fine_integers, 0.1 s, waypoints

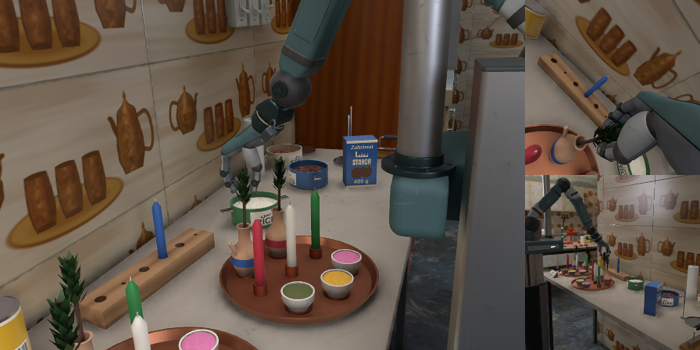R 184 515 206, 9 -1 -100, 14 99 0, 26, tips 14 26 125, 25 66 126, 7 67 126. Base. Camera -639 168 529, 89 33 -32, 33 -94 -5
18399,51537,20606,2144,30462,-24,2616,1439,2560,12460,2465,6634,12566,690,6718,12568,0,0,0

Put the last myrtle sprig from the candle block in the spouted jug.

18368,51556,20719,2015,30458,-1,3646,1446,1757,12479,2447,7490,12587,690,7532,12569,-57,0,4
